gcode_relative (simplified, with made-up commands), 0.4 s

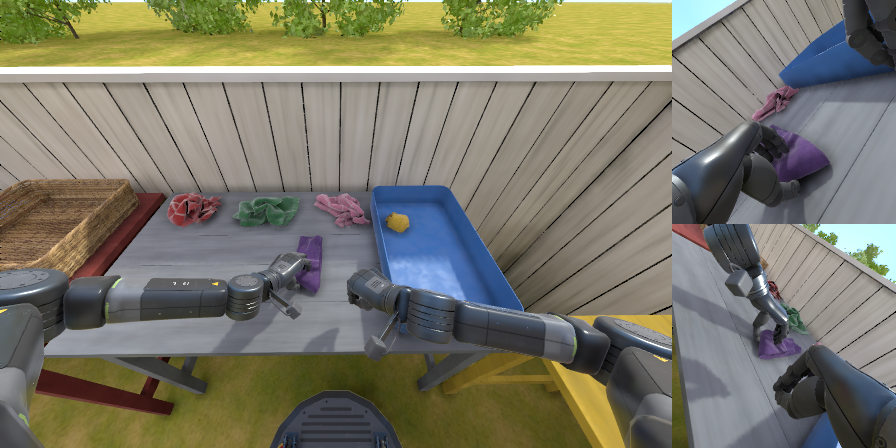R 351 -46 861, 19 16 -97, 75 62 24, 0, tips 14 40 123, 22 49 125, 5 49 124, -13 51 122, -28 53 109. L 449 102 806, 29 -14 -95, -85 41 -32, 42, tips 15 -18 125, 21 -75 126, 4 -75 125, -13 -76 122, -27 -78 109. Base. Head 0 43. Camera 94 0 1386, 70 0 -71, 0 -100 0

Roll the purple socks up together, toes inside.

T2 G91 G1 X2.3 Y-1.1 Z-1.2 A-0.5 B-2.3 C0.0 S24.6
T2 M100 (thumb) 0.0 -10.8 0.1
T2 M100 (index) 0.0 10.4 0.1
T2 M100 (middle) 0.0 8.8 0.0
T2 M100 (ring) 0.0 8.5 0.0
T2 M100 (little) -0.1 9.6 0.0
